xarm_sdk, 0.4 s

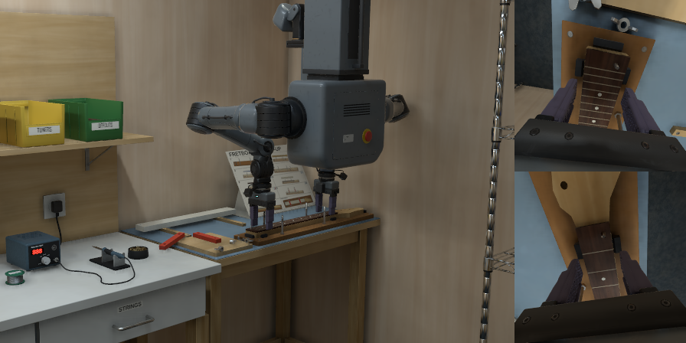R 351 -388 957, 1 1 -100, -100 0 -1, 57. L 351 -28 957, -1 0 -100, 100 0 -1, 67. Base. Camera -1530 1867 1588, 70 -70 -16, -70 -71 1
right.set_servo_cartesian([351.0, -388.0, 957.4, -179.5, 0.3, -89.9])
right.set_gripper_position(516)
left.set_servo_cartesian([351.2, -27.6, 957.2, -179.7, 0.3, 90.2])
left.set_gripper_position(606)
base.move(0.0, 0.0, 0.0)

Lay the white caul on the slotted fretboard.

right.set_servo_cartesian([376.1, -352.7, 1023.2, -179.6, 0.0, -91.3])
right.set_gripper_position(670)
left.set_servo_cartesian([364.0, 21.1, 1001.1, -179.8, 0.4, 88.2])
left.set_gripper_position(669)
base.move(-0.1, -0.1, 0.0)
